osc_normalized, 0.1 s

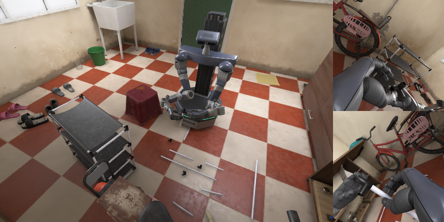R 548 21 448, -11 99 -7, 99 11 1, 7, tips 15 35 124, 24 57 125, 5 57 125, -10 43 56, -22 42 51. L 545 87 519, 2 -98 -18, -100 -1 -3, 32, tips 15 -24 124, 24 -70 125, 6 -70 125, -10 -40 66, -22 -39 60. Base. Camera 1480 359 1392, -66 -34 -67, -47 88 1

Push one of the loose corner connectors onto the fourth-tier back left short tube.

[0.004, -0.029, 0.070, 0.005, 0.005, -0.023, 1.00, 0.000, 0.000, 0.000, 0.000, 0.000, 0.000, 0.000, 0.000, 0.000, 0.000, 0.000, 0.000, 0.000, 0.000, 0.000, 0.002, -0.014, 0.036, -0.106, 0.022, 0.014, 0.33, 0.000, 0.000, 0.000, 0.000, 0.000, 0.000, 0.000, 0.000, 0.000, 0.000, 0.000, 0.000, 0.000, 0.000, 0.000, 0.000, 0.000, 0.000]
